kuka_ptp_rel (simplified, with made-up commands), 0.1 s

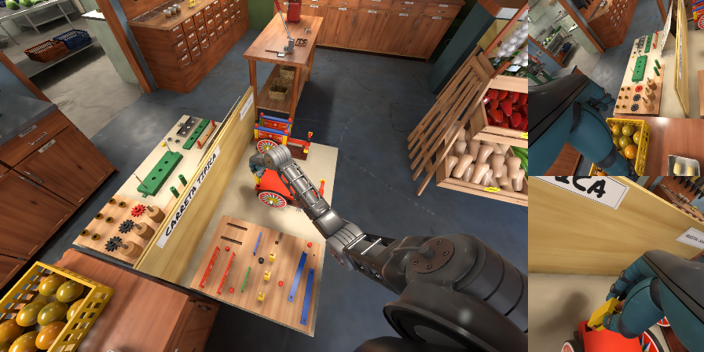R joints 13 15 12 89 14 -68 -1, 583 -419 1090, 0 2 -100, 98 -19 0, 15, tips 15 30 124, 23 60 125, 6 60 125, -10 42 56. L joints 38 77 5 113 98 -97 2, 420 401 1542, 0 0 -100, -88 47 0, 96, tips 15 12 123, 21 -106 124, 4 -106 125, -13 -107 122. Torso joints 729. Base. Head -48 55. Camera 209 -54 1804, 39 -43 -81, -74 -67 0

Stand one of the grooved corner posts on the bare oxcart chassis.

R: PTP_REL {A1 2.45, A2 -0.34, A3 -0.39, A4 -3.01, A5 -4.73, A6 0.01, A7 6.14}
R: GRIP(0.4)
L: PTP_REL {A1 -0.08, A2 -0.02, A3 0.08, A4 0.04, A5 0.00, A6 0.00, A7 0.04}
